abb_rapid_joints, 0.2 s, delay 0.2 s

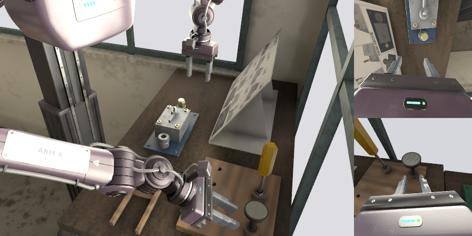R joints 50 46 -99 93 11 -23 -110, 563 -91 900, 72 41 -56, 50 -87 0, 32. L joints 20 92 -50 143 -69 -22 -127, 233 296 979, 0 0 -100, -100 -10 0, 60. Torso joints 859. Base. Camera 688 -482 1463, -46 66 -60, 82 57 0
T_ROB_R: MoveAbsJ [50.4,45.7,-98.9,92.9,10.7,-22.7,-109.9], vmax, fine, tool0;
T_ROB_R: g_MoveTo 31.6;
T_ROB_L: MoveAbsJ [19.7,91.7,-49.6,142.6,-69.2,-22.2,-126.9], vmax, fine, tool0;
T_ROB_L: g_MoveTo 59.8;
Set_torso [859.3];
Set_base [0.0,0.0,0.0];

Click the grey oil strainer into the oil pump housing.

T_ROB_R: MoveAbsJ [50.5,40.8,-97.9,86.3,9.1,-21.2,-108.7], vmax, fine, tool0;
Set_base [0.1,0.0,0.0];
